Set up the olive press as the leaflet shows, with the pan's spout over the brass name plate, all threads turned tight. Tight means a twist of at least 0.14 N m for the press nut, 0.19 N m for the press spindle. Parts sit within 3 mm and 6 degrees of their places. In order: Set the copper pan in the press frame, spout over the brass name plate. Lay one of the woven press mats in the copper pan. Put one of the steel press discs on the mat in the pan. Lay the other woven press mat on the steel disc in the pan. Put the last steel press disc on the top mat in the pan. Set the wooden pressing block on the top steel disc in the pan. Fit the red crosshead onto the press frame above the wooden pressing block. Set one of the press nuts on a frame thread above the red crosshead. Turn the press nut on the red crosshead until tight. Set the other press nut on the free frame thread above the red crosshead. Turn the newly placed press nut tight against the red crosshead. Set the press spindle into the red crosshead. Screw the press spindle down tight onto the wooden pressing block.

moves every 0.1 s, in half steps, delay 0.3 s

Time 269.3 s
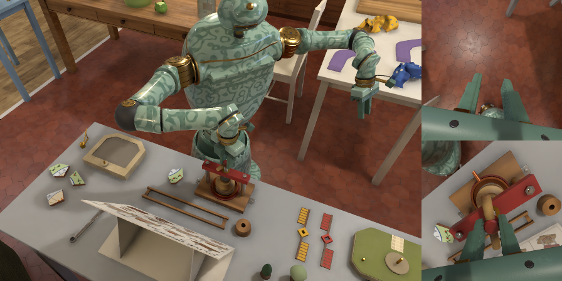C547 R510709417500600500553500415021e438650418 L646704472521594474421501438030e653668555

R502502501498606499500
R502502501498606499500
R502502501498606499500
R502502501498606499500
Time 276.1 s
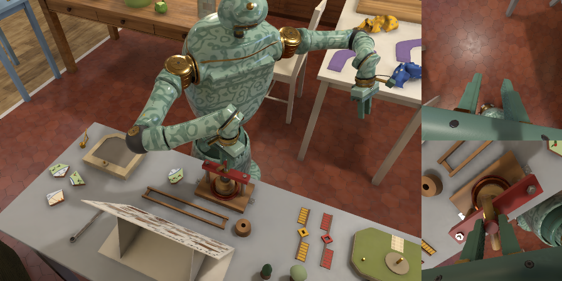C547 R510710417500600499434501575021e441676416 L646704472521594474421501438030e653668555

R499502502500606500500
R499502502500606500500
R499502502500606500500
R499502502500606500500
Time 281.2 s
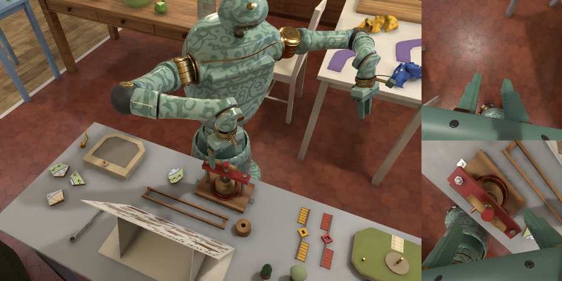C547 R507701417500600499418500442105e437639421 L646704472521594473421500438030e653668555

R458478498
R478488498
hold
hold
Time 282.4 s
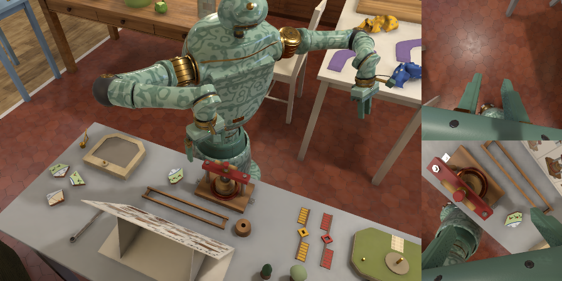C547 R493690415499600500418499442110e423638430 L646704472521594474421501438030e653668555

hold
hold
hold
hold
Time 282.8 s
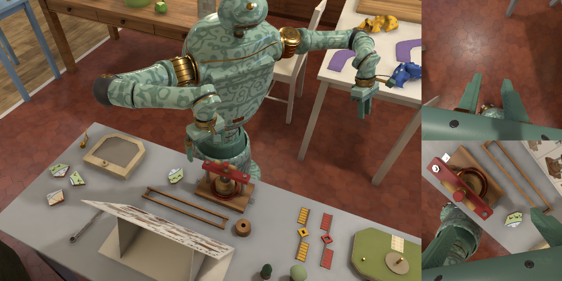C547 R493690415499600500418499442110e423638430 L646704472521594473421501438030e653668555

done
